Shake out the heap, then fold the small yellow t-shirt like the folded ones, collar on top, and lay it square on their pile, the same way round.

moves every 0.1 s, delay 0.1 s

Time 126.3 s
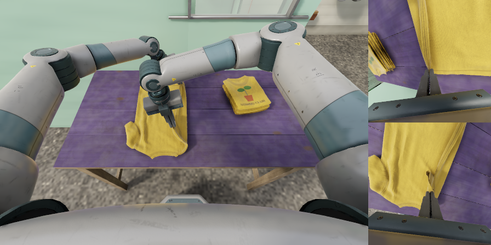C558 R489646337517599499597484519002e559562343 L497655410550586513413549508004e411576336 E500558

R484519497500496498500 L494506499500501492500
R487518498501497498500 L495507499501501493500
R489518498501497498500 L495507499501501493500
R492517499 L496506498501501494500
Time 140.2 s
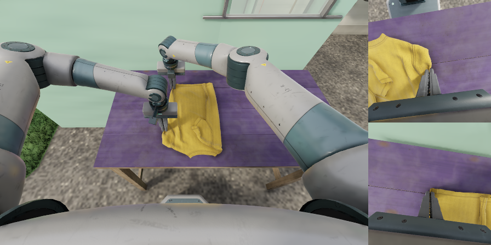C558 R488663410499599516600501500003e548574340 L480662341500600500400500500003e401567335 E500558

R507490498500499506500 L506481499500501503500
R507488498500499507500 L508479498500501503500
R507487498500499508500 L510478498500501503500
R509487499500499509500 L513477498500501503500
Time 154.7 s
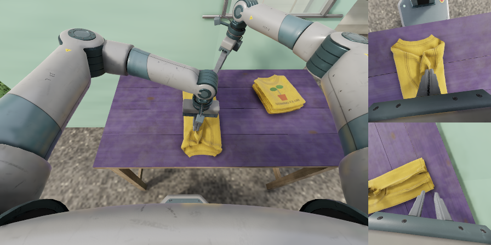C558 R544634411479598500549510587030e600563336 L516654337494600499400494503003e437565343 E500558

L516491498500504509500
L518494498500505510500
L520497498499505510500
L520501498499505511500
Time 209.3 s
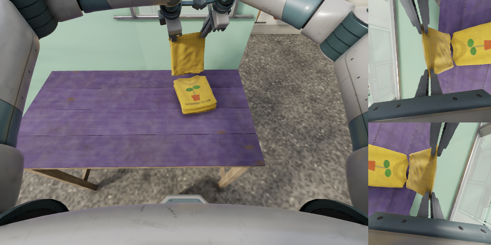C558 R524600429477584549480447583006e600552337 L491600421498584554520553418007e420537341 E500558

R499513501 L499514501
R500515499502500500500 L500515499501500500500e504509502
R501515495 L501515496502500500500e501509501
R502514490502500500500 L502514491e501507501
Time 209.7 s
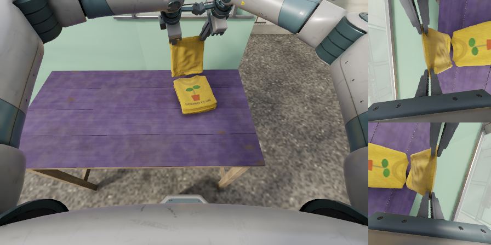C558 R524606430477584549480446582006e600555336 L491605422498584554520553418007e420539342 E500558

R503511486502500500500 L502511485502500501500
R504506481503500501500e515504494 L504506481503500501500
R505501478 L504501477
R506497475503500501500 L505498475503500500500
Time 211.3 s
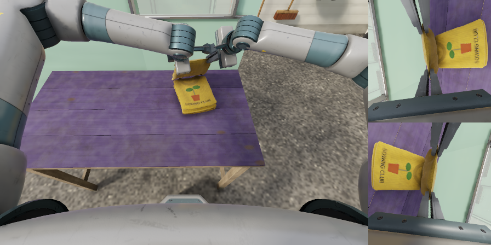C558 R531614402474575561482435574006e625564323 L498614394495576565518565426007e420543342 E500558

R503509483502500500500 L503510483503500500500
R502509484503500501500 L503509484
R502509486 L502509486502500501500
R502508487502500501500 L502508487502500501500
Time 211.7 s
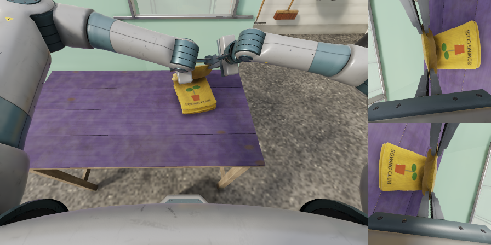C558 R532618396474574563483433572006e628567320 L499618388495574567518567428007e421546343 E500558

R502507489502500500500 L502507489502500501500
R502507490502500500500 L501506490502500500500
R501505492502500500500 L501506492502500500500
R500503494 L500504494
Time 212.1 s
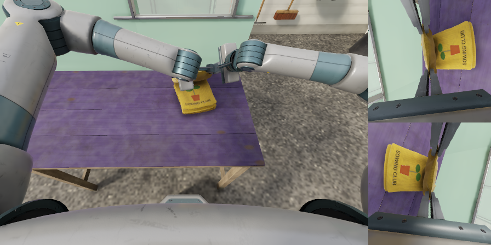C558 R533621393474572564483431570006e629570317 L500621385494572569517569429007e423548343 E500558

hold
hold
R499499499
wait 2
R500501497501500500500 L500501497
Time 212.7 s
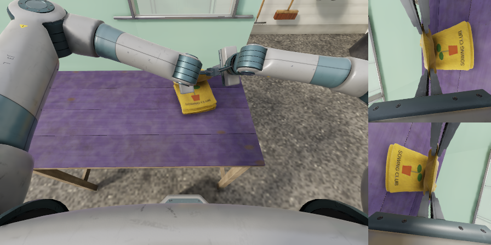C558 R533622392474572565483431570006e630570317 L500622384494572569517569430007e423549343 E500558

R500504495 L500504494501500500500
R501507492 L501507491
R501508490501500500500 L501509490
R502510489502500500500 L502510489501500500500e506506501
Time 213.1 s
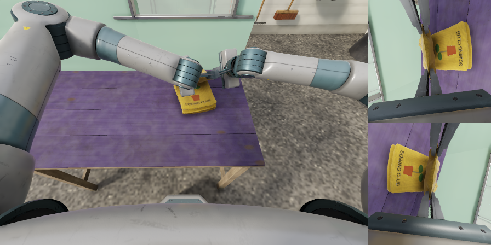C558 R533624390473571565483430570006e630572316 L501624382494571570517570430007e424551343 E500558

R502513488e505508494 L502512488502500500500
R503514487502500500500 L502514487502500501500
R502515486 L502516486502500501500
R502517486502500501500 L502517487
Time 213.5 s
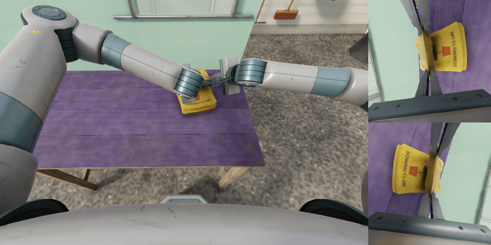C558 R535629386473570566483429568006e632575314 L501628378494570571516571432007e427554344 E500558

R502518487 L502518487502500500500
R502518488502500501500 L501518488502500500500
R502518489502500500500 L501519488502500500500
R501518491502500500500 L501518490
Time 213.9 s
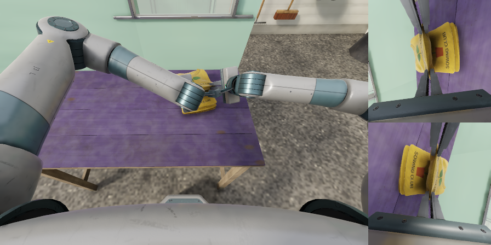C558 R535635382473568568484427567006e634581310 L502635374493568573516573433007e430560344 E500558

R500517492502500500500 L501517492502500501500
R500516494 L501515494
R500514494501500500500 L500514495
R500512496501500500500 L500512496501500500500
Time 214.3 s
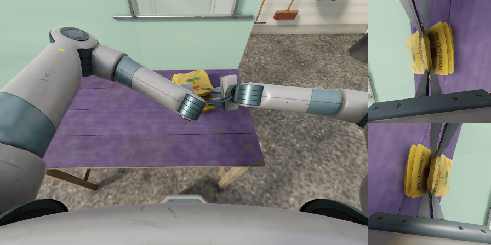C558 R536641380473567569484426566006e634585308 L503641372493567574515574434007e432565343 E500558

R500509496 L499509496
R500506497501500500500 L499506497
hold
hold
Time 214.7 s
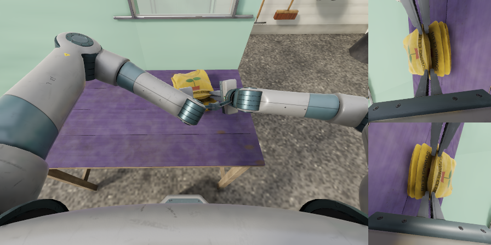C558 R536644379473567569484426565006e634587307 L503644371493567574515574435007e432567343 E500558

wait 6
R499499498 L499500498
R499499497499500500500 L499500497499500500500e502499500
R500500495 L500501495e501497501
R501500494498500499500 L500500494498500499500
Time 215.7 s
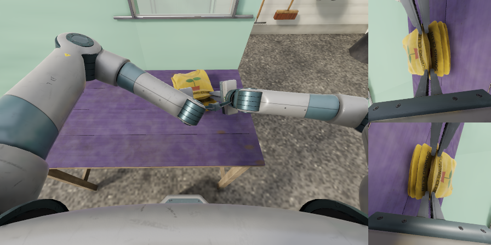C558 R536644379473567569485426566006e634587306 L503644371493567574515574434007e433567343 E500558

R501500492498500499500 L501501492497500499500
R501500492497500499500e501493503 L501500492497500499500
R501500492497500499500 L501501491497500499500
R501500492497500499500 L501501492497500499500
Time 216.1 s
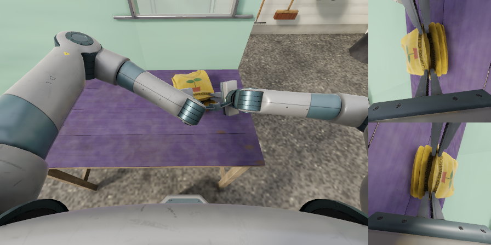C558 R537644377473569567484428568006e635585307 L503644369494570572516572432007e433566343 E500558

R501500493 L501501493
R501500494498500499500 L500500494498500499500
hold
hold
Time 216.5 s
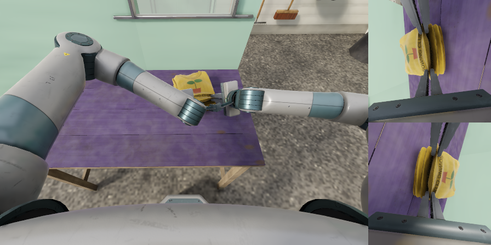C558 R537645375474571565483430570006e635584307 L504645367494571570517570430007e432567343 E500558

hold
R499499499
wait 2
R499499498
R499499497500500500508 L500499497500500500507
R500499497
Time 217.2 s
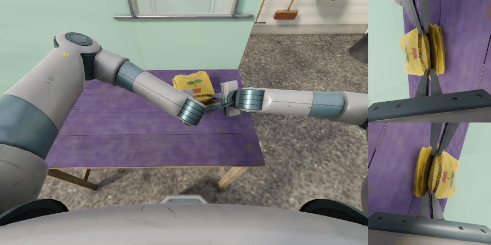C558 R537645375474571565483430570014e635584307 L504645367494571570517570430014e432567343 E500558

R500499497500500500510 L500498497500500500510
R500498497
R499498498
L499498499
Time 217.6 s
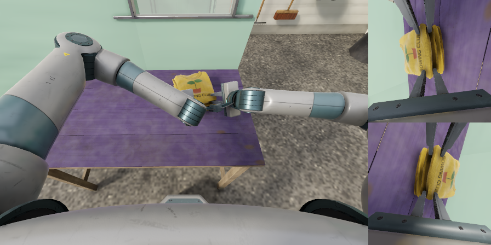C558 R537645374474571565483430570024e636584307 L504644366494571570516570430024e433567343 E500558

hold
R499498498 L499498497
R500497496 L500497496
R501495493 L501496493
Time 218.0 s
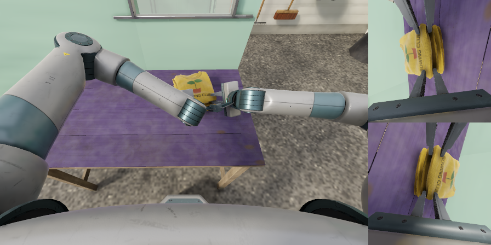C558 R537644374474571565483430570024e636584307 L504644366494571570517570430024e433567343 E500558

R501493491 L502494491
R502491488 L502491488
R502489486499500500500 L502489485499500500503
R502488485497500499500 L502488485497500499500
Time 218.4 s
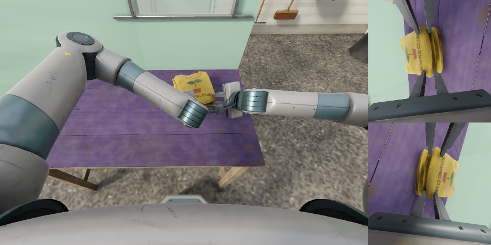C558 R538642370474572565483431570024e637583305 L505642362494572569516569430024e434566343 E500558

R503488487495500499504 L501488486496500499504
R504487488494500498500 L499487487494500498500
R506485488494500498500 L498485487494500498500
R508481488493500498500 L497481485493500498500
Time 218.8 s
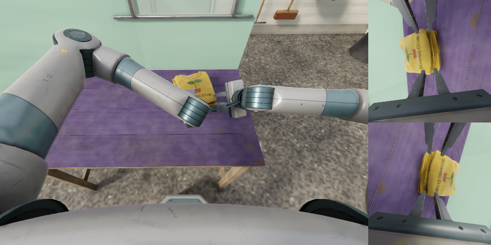C558 R540638366475576560482435574028e639579306 L505637358496576565518565426028e432564344 E500558

R509478487492500498503 L496478484492500498504e492483500
R511475488491500498500 L494475483491500498500
R512473488491500498500 L492473483491500498500
R514471489491500498500e508469499 L491472482491500498500
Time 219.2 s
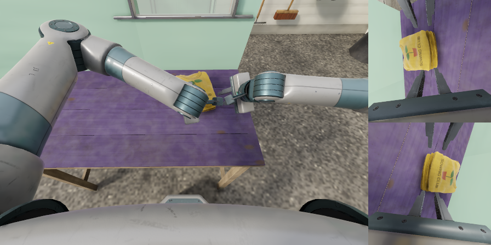C558 R544630362476582552481443580031e641571305 L504630352497582557519557420032e428558344 E500558

R514470489491500497504 L490471483491499498503
R515470490490500497500 L489470484491500498500
R514470490490500497500 L489470485490500498500
R514471491491500498500 L489471485490500498500
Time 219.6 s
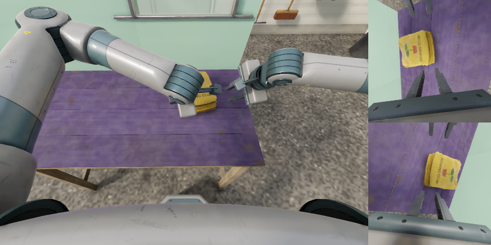C558 R549620359479588543480453586035e644561305 L500620347499588548520547414035e422551343 E500558

R513472492491500498503 L490472486491500498504
R513474493492500498500 L490475487492500498500
R511476494492500498500 L490477489492500498500
R510480495493500498500 L491480491493500498500
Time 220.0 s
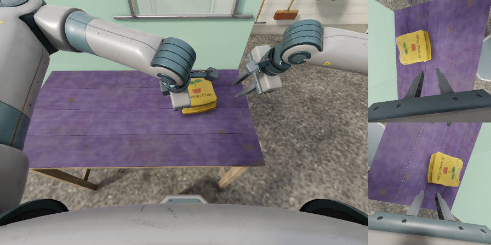C558 R554611356481592534479462590038e646554303 L497611343502592538521537410039e416545342 E500558

R508483496493500498500 L493483492494500498500
R505488496 L495488494495500499500
R502493498497500499503
R500497498
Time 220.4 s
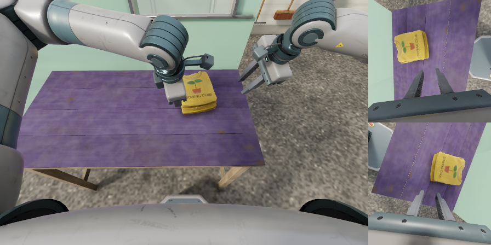C558 R556606355482594528478468592039e646551303 L496606341503594533522531408039e412543341 E500558

hold
L499499499
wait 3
R499499499500500500513 L498499499500500500515
R500498498 L495498498
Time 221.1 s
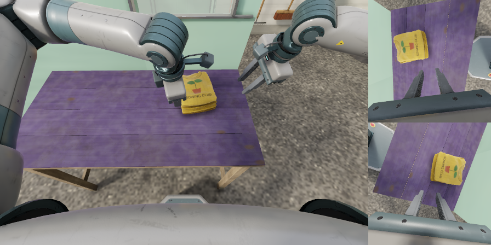C558 R556606355482595527478469593041e646550304 L496606341503595532522531407039e412543341 E500558

R501497496499502500515 L491497497499501500517
R503494493498503499500 L485495495498502499500
R504493491497503499514 L479494494497503499514
R506491490496503499500 L472492493496504499500
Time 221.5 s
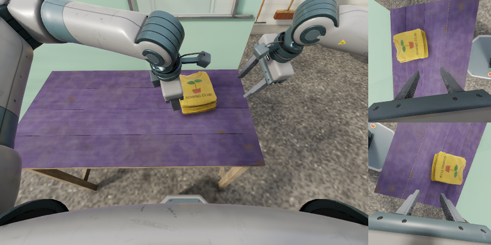C558 R557605354483595526480471594080e646550303 L492605340504595531521529407080e406542339 E500558

R507490489496504499513e503491495 L467490493496504499514e461495483
R509488487496505499500 L463489492496504499500e456495479
R509488486496504499514 L461488491496504499514e455495476
R509487485496504499500 L460487491496504500500e453495474
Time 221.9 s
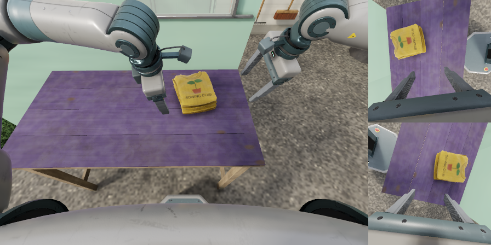C558 R560602351485596523484475596107e648546301 L482602338506596526516525404108e392541332 E500558

R509487485496504499514 L460487491496504500513
R509487486496504499500 L461488491496504500500
R509488487497504499505 L463489491497504500506
R508490488497503499500 L467490492497503500500
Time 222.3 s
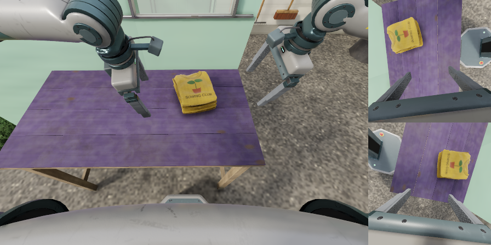C558 R564598346487597519489480597127e649544299 L468597335508597521512520403128e377539322 E500558

R506492490498502500500 L472491494498502500500
R505493492498501500500 L479493495
R504495494 L485495496499501500500
L491497498
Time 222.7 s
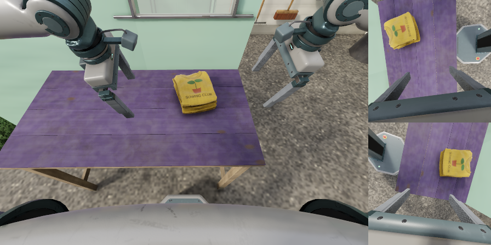C558 R566595343488598517491482598127e651543297 L460595334509598519509518402128e370539317 E500558

hold
hold
hold
hold
